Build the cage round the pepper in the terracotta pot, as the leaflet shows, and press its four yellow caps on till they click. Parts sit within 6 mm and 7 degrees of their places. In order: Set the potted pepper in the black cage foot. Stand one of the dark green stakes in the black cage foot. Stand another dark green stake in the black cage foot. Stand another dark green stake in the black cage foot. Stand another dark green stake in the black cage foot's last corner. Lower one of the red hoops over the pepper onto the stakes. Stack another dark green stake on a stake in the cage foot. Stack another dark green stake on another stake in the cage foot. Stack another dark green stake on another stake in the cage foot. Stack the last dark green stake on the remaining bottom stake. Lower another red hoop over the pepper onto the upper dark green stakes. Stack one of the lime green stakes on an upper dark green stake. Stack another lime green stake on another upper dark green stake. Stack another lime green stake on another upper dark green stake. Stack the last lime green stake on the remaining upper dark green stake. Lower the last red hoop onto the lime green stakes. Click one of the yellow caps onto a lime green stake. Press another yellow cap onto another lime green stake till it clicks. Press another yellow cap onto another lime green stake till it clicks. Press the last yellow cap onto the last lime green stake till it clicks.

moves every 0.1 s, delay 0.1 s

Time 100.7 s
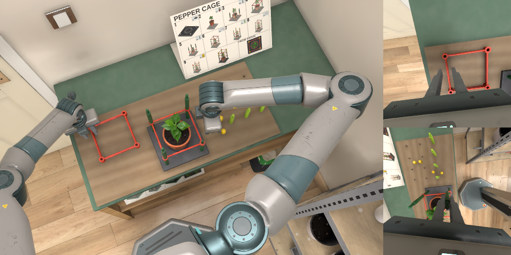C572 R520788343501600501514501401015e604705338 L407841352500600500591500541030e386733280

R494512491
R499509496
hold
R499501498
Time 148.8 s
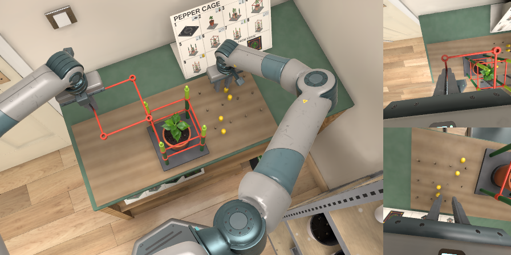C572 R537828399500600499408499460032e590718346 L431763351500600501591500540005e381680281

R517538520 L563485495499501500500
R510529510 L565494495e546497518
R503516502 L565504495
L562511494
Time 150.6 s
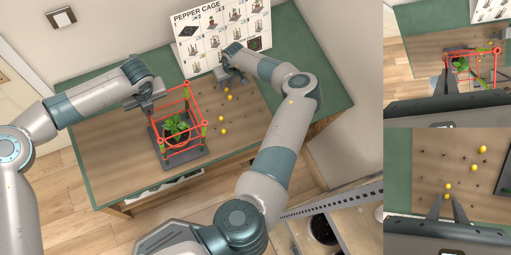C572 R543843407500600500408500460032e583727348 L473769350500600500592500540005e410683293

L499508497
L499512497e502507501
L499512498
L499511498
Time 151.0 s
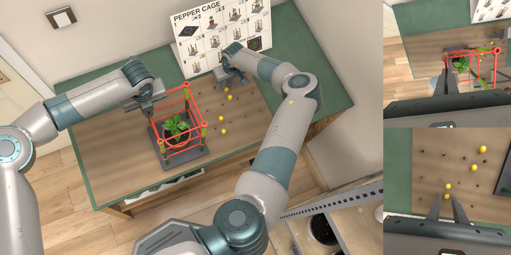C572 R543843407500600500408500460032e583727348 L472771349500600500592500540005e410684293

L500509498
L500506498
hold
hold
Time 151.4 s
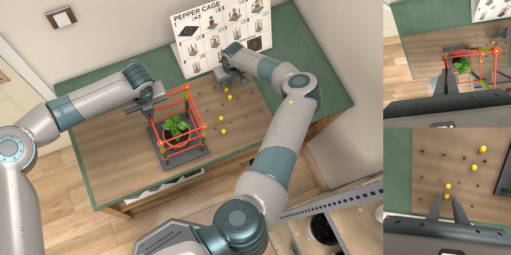C572 R543843407500600500408500460032e583727348 L472775349500600500592500540005e410686294

hold
R500504498
R500510498 L499499498
R500518498 L499502498
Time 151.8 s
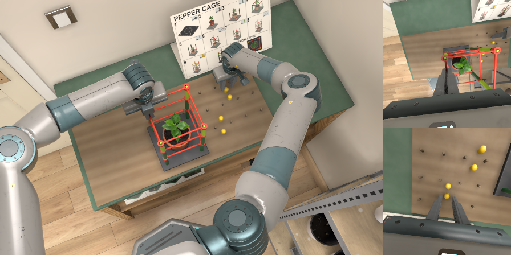C572 R543844407500600500408500460032e583727348 L472775349500600500592500540005e410687294

R500521499 L499504498
R500519498 L500506498
R500514499 L500506498
R500507498 L500504498
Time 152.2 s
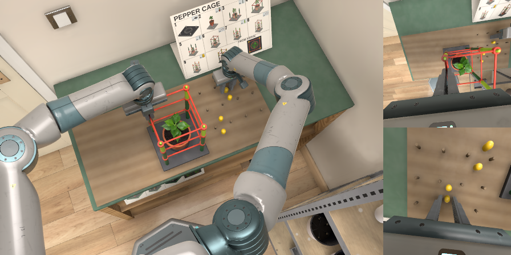C572 R543851407500600500408500460032e579732348 L472777349500600500592500540005e410687294

hold
hold
R500498498501501500468 L500500498500500500513
hold
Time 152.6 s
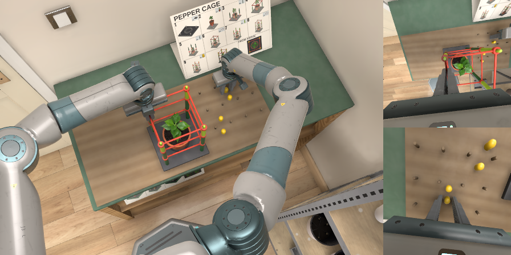C572 R543852407500600500408500460032e579733348 L472778349500600500592500540005e410688294

hold
hold
R499497499 L499497498
R499490499 L499491498
R498481498 L498484497
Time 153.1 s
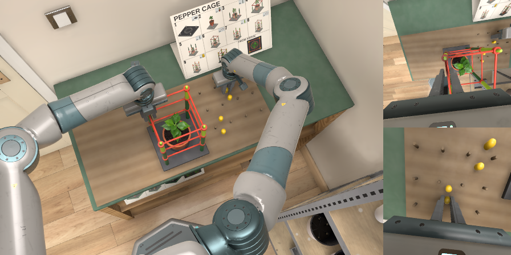C572 R543852407500600500408500461018e579733348 L472778349500600500592500540018e410688294

R491467496e506481503 L490478493
R482457493 L479477488
R473449490 L463485482e466485488
R466447487 L452498476
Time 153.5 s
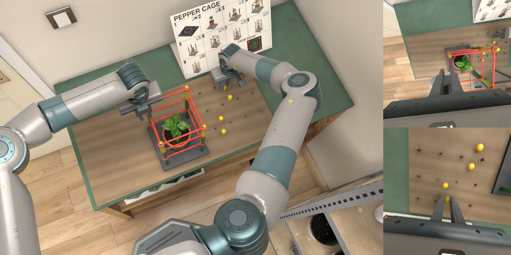C572 R539841406500600501408500461018e582726348 L468771347500600500592500540018e406684292

R464446485 L446509473
R462447485 L447515473
R463448485 L448520474e456507480
R463449484 L450522475
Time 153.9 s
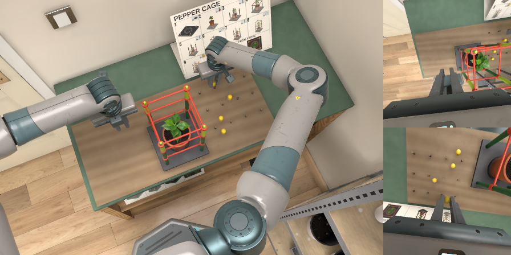C572 R526822401500600501408500461018e585718349 L449775338500600501592499540018e389682285

R463450482 L452525476
R461450481e487483509 L457525477
R460450481 L466522482
R460451480 L477516488
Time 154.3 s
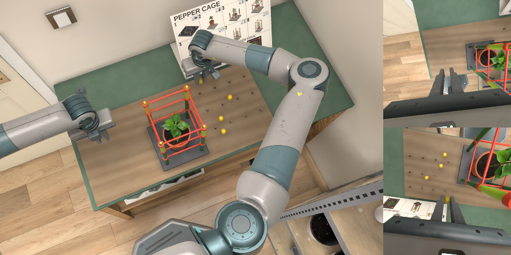C572 R513804395500600501408500461018e583712351 L433784330500600500592500540018e374685277

R461452479 L489509493
R461453478499499500500
R461453477 L500500498
R460454475
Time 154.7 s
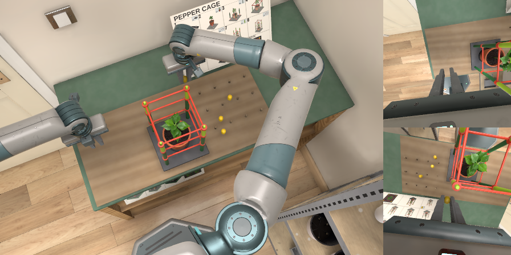C572 R498787388500600501408500461018e578706354 L429787328500600500592500540018e369688275

R460455473e471481512
R459455471
R459457469 L499499498
R460460466
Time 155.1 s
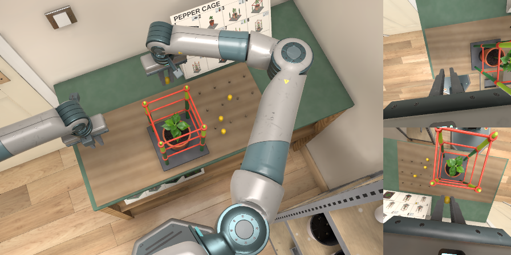C572 R486773380500600501408500460018e568700358 L429787328500600500592500540018e369688275

R462467461
R464476458
R473492464
R483507473
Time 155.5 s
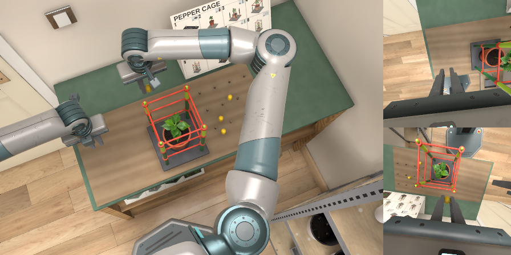C572 R471760365500600501408500460018e557695361 L429787328500600500592500540018e369688275

R493514485
R498513493
R500507497
R500504498
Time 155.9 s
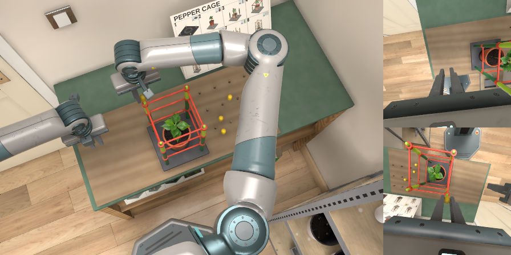C572 R468764360500600500408500460018e553696362 L429787328500600500592500540018e370688275

hold
R499501498
hold
hold
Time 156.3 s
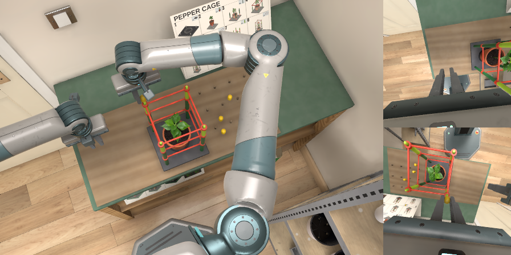C572 R468765360500600500408500460018e553697362 L428787328500600500592500540018e370688275

hold
R500504499
R500509499e497503501
R500514498e497505501
R499514498
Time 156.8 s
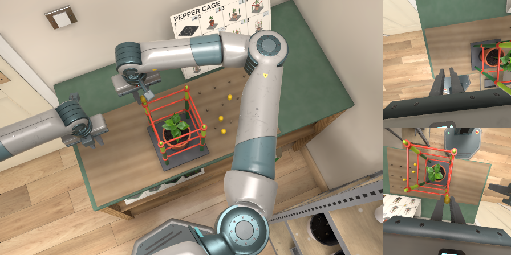C572 R468767360500600500408500460018e553698362 L429787328500600500592500540018e370688275

R500514498
R500510499
R500506498
hold
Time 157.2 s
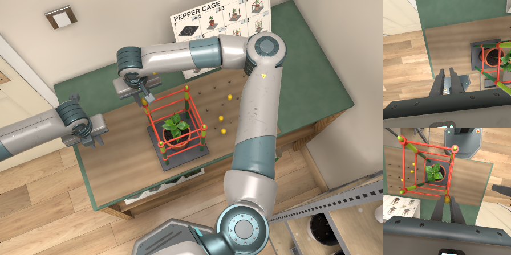C572 R468772360500600500408500460018e553700362 L428787328500600500592500540018e370688275

hold
hold
R499502499
R500506499
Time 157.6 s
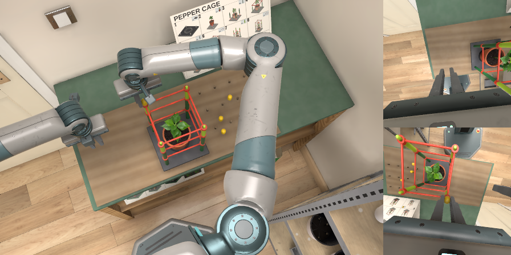C572 R468773360500600500408500460018e553700362 L429787328500600500592500540018e370688275

R500509499
R500509498
R500509498
hold
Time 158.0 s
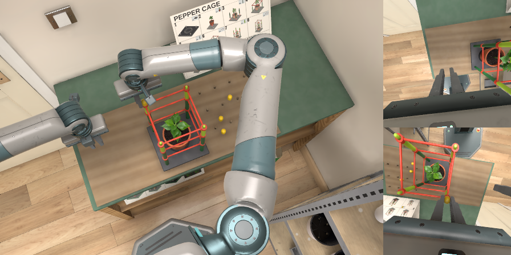C572 R468775360500600501408500460018e553701362 L429787328500600500592500540018e370688275

hold
R501503499
R501499498499500499520
hold
